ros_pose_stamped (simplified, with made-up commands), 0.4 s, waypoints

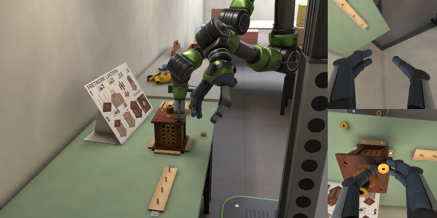R 411 204 937, 4 -1 -100, -17 99 -2, 17, tips 0 -17 145, 12 16 146, -12 18 146. L 272 558 1105, 25 43 -87, -78 62 9, 46, tips 0 32 146, 12 -31 146, -12 -31 147. Base. Camera 197 1335 1441, 22 -90 -38, -97 -23 -3
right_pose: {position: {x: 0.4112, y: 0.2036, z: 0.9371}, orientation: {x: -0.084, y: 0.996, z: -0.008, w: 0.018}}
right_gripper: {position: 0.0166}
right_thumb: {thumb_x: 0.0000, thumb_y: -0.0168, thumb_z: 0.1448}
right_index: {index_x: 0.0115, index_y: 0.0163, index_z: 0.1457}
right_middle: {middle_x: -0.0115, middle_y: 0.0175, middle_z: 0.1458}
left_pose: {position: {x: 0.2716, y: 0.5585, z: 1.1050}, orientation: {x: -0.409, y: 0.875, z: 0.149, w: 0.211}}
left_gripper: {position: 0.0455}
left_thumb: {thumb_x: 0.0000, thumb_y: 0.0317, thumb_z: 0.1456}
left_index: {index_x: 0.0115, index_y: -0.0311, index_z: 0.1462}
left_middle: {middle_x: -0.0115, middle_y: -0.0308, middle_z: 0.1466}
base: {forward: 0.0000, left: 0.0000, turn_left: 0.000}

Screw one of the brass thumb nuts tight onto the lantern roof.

right_pose: {position: {x: 0.4107, y: 0.2042, z: 0.9378}, orientation: {x: 0.456, y: 0.890, z: 0.006, w: 0.005}}
right_gripper: {position: 0.0019}
right_thumb: {thumb_x: 0.0000, thumb_y: -0.0126, thumb_z: 0.1437}
right_index: {index_x: 0.0115, index_y: 0.0132, index_z: 0.1448}
right_middle: {middle_x: -0.0115, middle_y: 0.0149, middle_z: 0.1450}
left_pose: {position: {x: 0.2719, y: 0.5584, z: 1.1051}, orientation: {x: -0.409, y: 0.875, z: 0.149, w: 0.211}}
left_gripper: {position: 0.0459}
left_thumb: {thumb_x: 0.0000, thumb_y: 0.0316, thumb_z: 0.1457}
left_index: {index_x: 0.0115, index_y: -0.0305, index_z: 0.1461}
left_middle: {middle_x: -0.0115, middle_y: -0.0307, middle_z: 0.1465}
base: {forward: -0.0002, left: -0.0001, turn_left: 0.000}
